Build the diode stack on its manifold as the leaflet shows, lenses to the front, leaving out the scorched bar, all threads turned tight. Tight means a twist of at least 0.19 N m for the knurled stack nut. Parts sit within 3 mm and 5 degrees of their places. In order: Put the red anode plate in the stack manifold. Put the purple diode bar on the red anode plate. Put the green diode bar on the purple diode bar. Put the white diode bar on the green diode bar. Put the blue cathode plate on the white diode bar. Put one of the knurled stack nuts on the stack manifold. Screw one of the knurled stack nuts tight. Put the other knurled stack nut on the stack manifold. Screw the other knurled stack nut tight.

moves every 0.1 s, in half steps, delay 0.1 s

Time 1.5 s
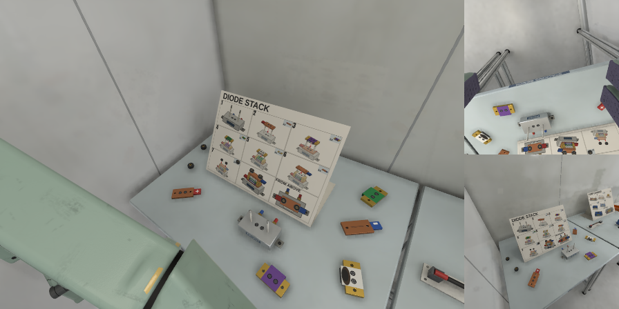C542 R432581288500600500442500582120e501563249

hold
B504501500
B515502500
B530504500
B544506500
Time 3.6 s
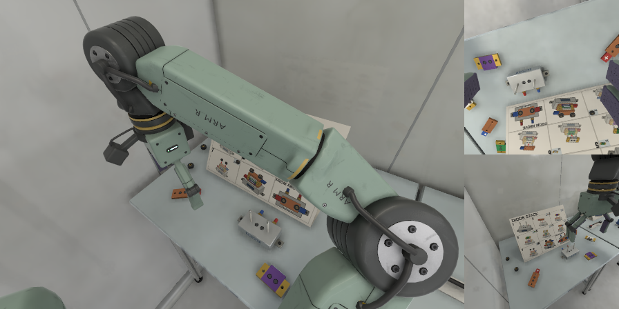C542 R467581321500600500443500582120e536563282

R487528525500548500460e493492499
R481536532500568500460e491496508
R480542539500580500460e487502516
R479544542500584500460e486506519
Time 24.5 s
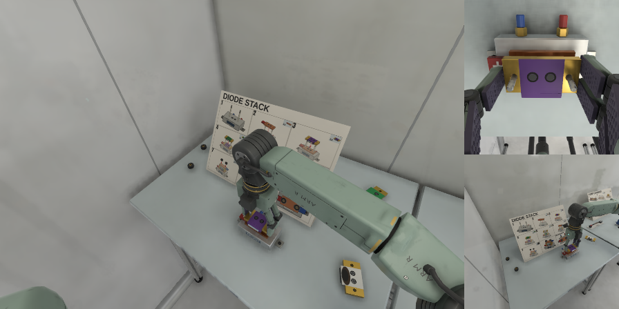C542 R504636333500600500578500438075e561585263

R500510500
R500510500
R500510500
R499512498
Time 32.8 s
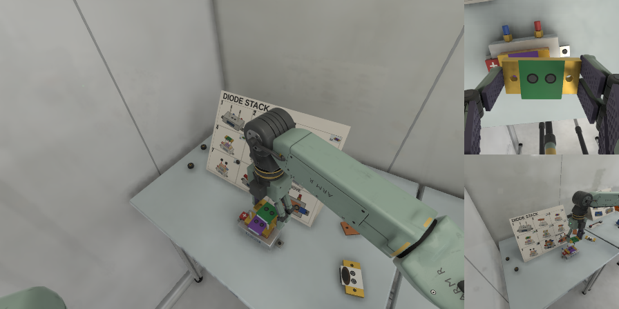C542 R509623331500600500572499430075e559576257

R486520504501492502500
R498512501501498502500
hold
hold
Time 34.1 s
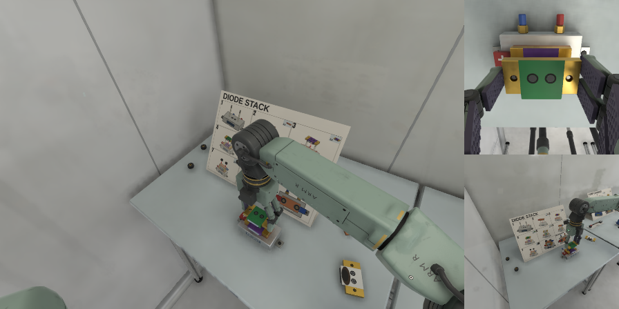C542 R504630333500600500578500437075e559579261

R500510500
R500510500
R500510500
R500510500
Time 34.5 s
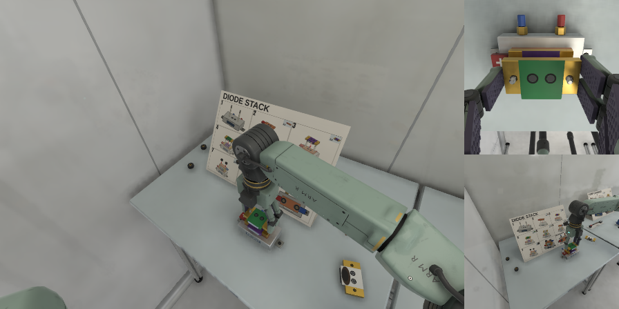C542 R504632333500600500578500437075e559580261

R500510500
R500510500
R500510500
R500512500
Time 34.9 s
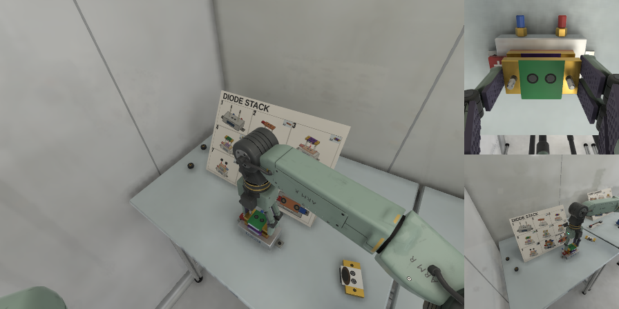C542 R504634333500600500578500437075e560581261

R500512500
R500510500
R500508500
R500506500
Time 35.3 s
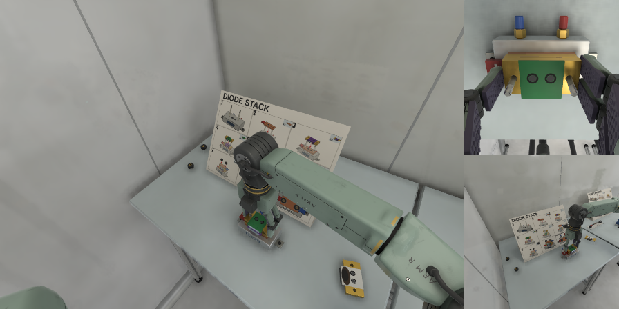C542 R504637333500600500578500437075e560582261

hold
hold
R500502500500500500510
hold
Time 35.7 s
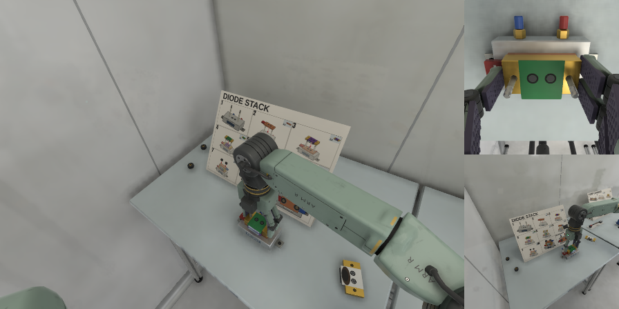C542 R504637333500600500578500437075e560582262

hold
hold
hold
hold
R500496500
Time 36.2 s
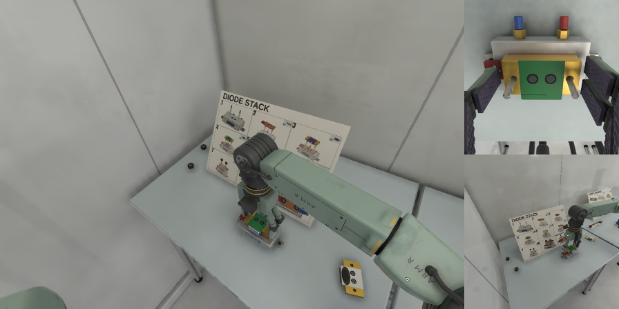C542 R504638333500600500578500437085e560582262

R500488500e501494502
R500482500e502486504
R500484500
hold
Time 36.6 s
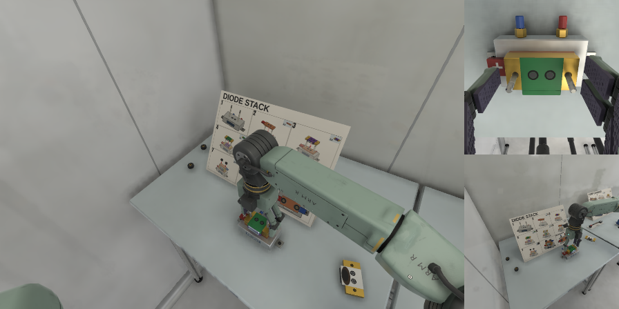C542 R504635333500600500578500437085e560581262

hold
R500500500
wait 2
R500488500
R500472500500500500504
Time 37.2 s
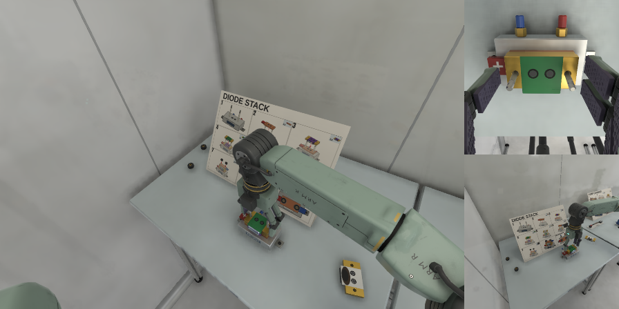C542 R504635333500600500578500437085e560580262

R501450502500486500500
R502434504500462500500
R505428507500438500500
R511428511500420500500
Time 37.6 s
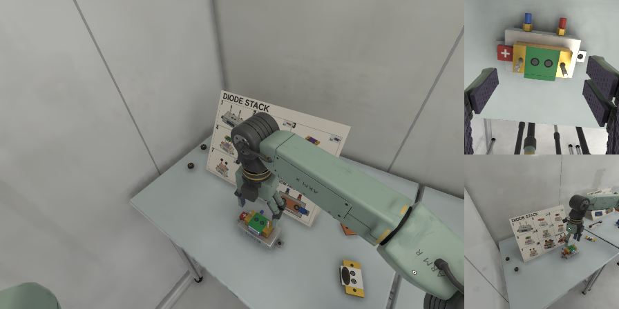C542 R505623333500600500588500452090e559577262

R515430515502412499500
R517432519506410499500
R518432521510408498500
R519434520512410497500e494488502
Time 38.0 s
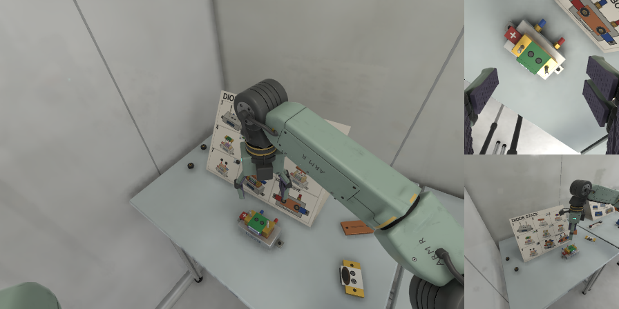C542 R508609336499600503599501512089e558579266

R520434522514410496500e494486501
R521432524515410496500e492480497
R521432524517410493500e493484499
R521432524517410488500e492486506
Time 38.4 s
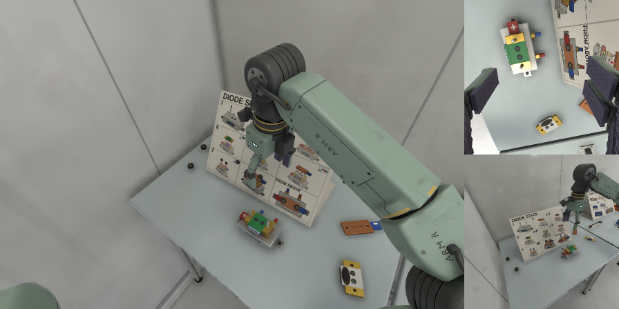C542 R512595341497599512572494569089e557577266

R518436521516416487500
R518442521514422487500e488482507
R516452517509434490500e487474499
R514460512506448489500
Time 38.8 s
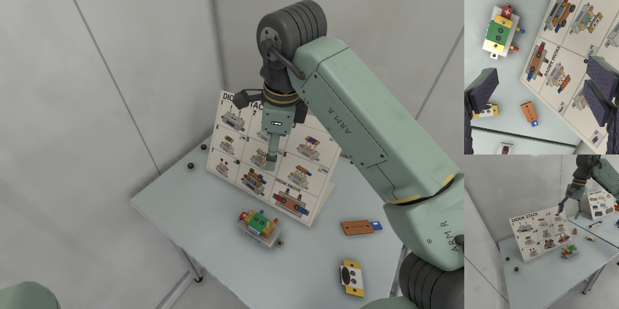C542 R516582345495598520521481596089e555574268

R508470509505462491500
R506482508502476495500
R504490505501488497500
R501496502501496497500
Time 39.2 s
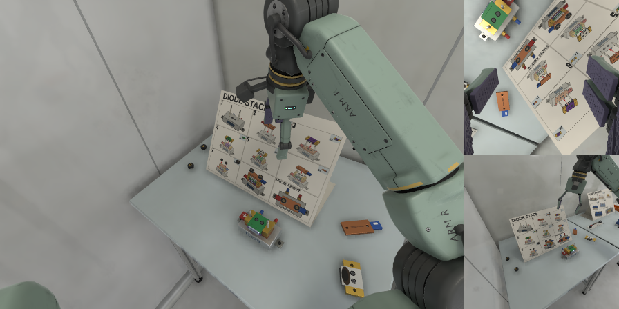C542 R518576347494598521496479598089e553571269

hold
R500500500
hold
B500502501
B503507503
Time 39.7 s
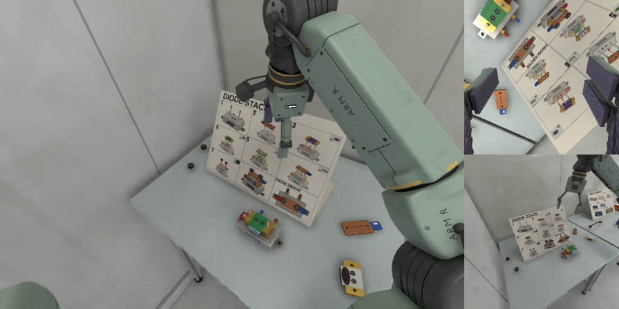C542 R518576347495598522495478597089e553571269

B507514506
B512522509
B515528511
B518534514
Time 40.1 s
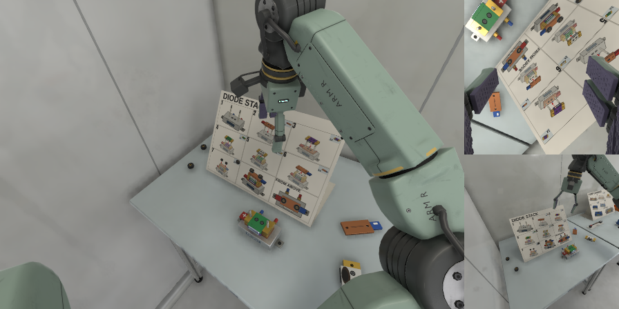C542 R515576354495597522494478597089e551571277

B520537516
B522541517
B522542517
B522543518
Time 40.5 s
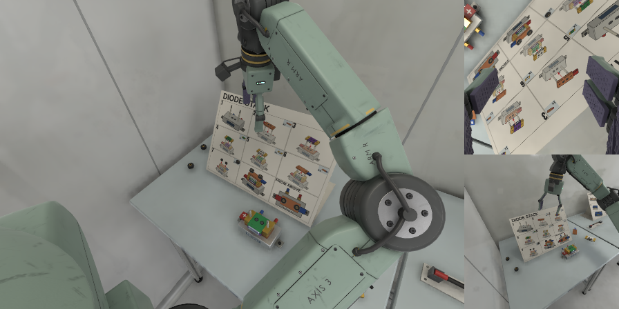C542 R506576374494598521489478597089e545571298

B521542518
B520539516
B519535514
B516530513
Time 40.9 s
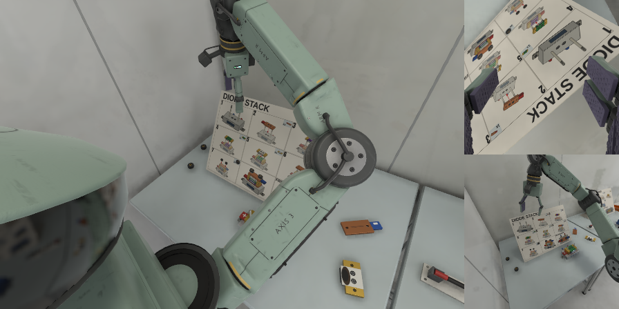C542 R494576397493598521485478596089e537571323

B512523510
B509517507
B506510504
hold
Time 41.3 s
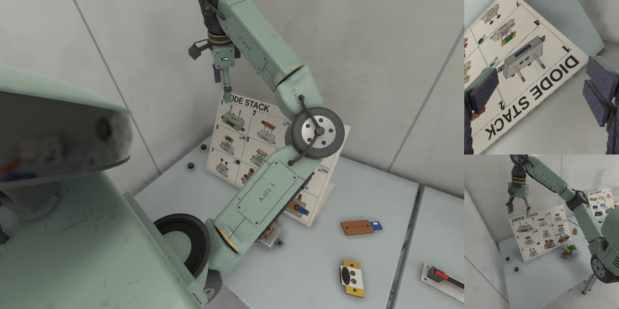C542 R486576410493598521482478596089e532571338

hold
hold
hold
hold
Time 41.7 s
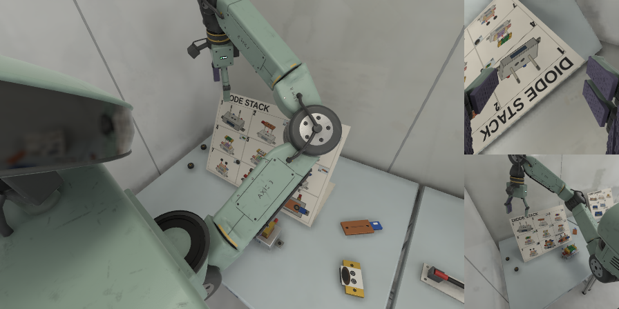C542 R486576411492598521482478596089e532571339

R511500511499492498500
R524498527501480496500
R540498549502464493500
R553498566504452491500
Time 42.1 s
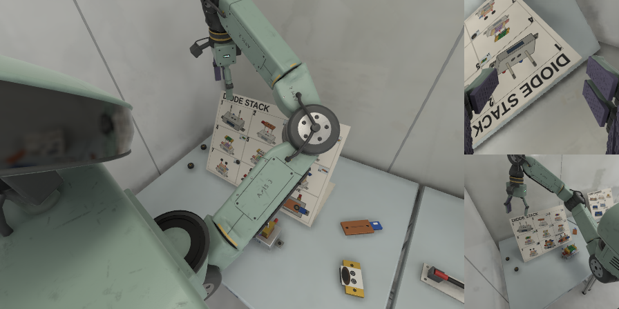C542 R488576414492598520475478594089e531571340

R567500581505442488500
R573506588507434486500
R573524586506432484500
R564546576504434484500
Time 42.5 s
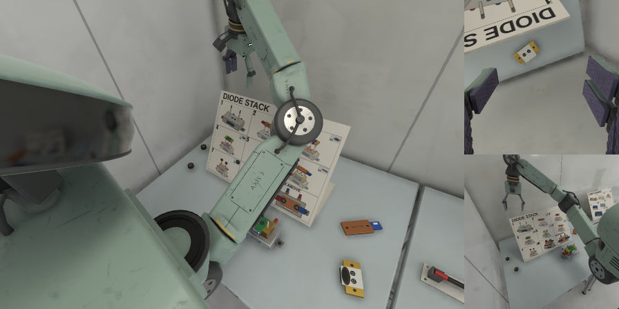C542 R501576429491598519439479576089e525572349

R549576559500434484500
R531598537493440483500
R515602517483462484500
R505594503477484485500
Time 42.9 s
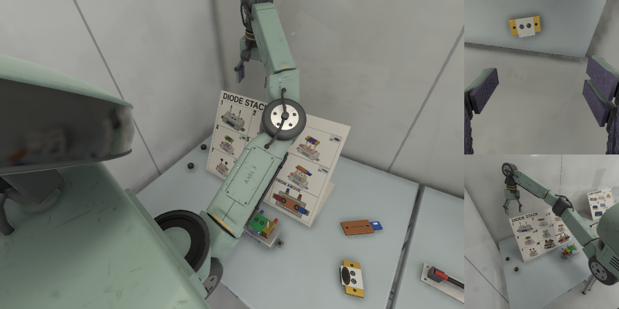C542 R511590441493599514410488541089e521577356

R499576498481498491500e497518511
R499558498488500495500e503510503
R501538498e507508502
R500524500
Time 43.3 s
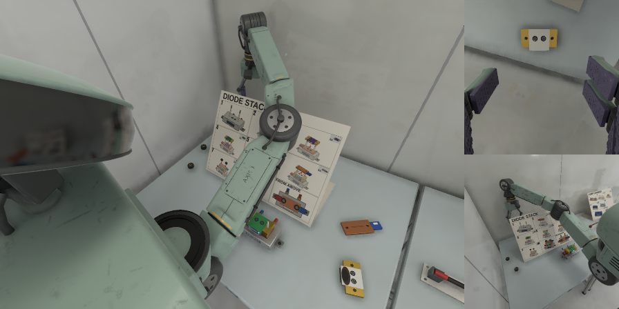C542 R512607442500600501406499535089e520582359

hold
R500504500
hold
hold
Re499492498
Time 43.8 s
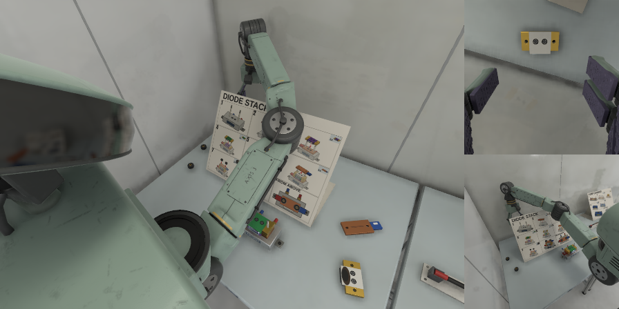C542 R512610442500600500406500535089e522584359

Re497474490
Re494458485
Re490450484
R500498500500500500500e486454485
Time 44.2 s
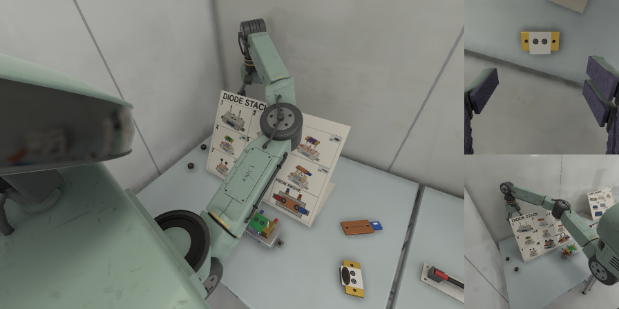C542 R512610442500600500406500535090e521579357

Re484454486
Re480456489
Re477456490
R500500500e479466491
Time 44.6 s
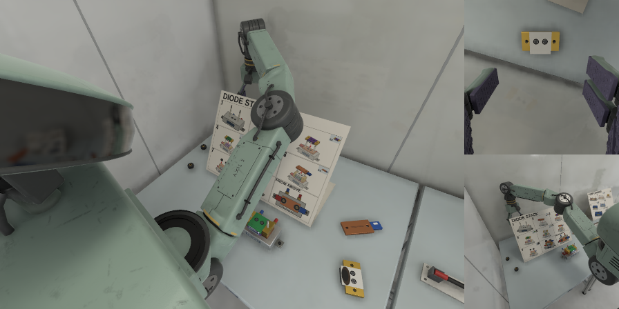C542 R512610442500600500406500535090e518570354

Re486478495
hold
hold
R502508499
